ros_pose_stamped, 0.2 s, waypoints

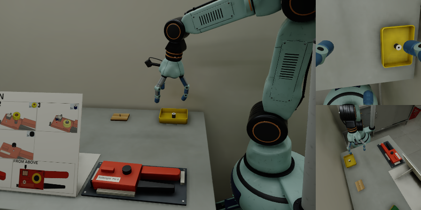R 309 -113 173, 15 -10 -98, -56 -83 0, 110, tips 0 -63 146, 55 32 146, -54 31 147. Camera 237 656 508, 13 -89 -44, -99 -13 -3
pose: {position: {x: 0.3089, y: -0.1130, z: 0.1727}, orientation: {x: 0.952, y: -0.292, z: 0.086, w: 0.028}}
gripper: {position: 0.1097}
thumb: {thumb_x: 0.0000, thumb_y: -0.0628, thumb_z: 0.1464}
index: {index_x: 0.0546, index_y: 0.0316, index_z: 0.1464}
middle: {middle_x: -0.0543, middle_y: 0.0311, middle_z: 0.1465}

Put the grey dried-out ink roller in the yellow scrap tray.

finished: true
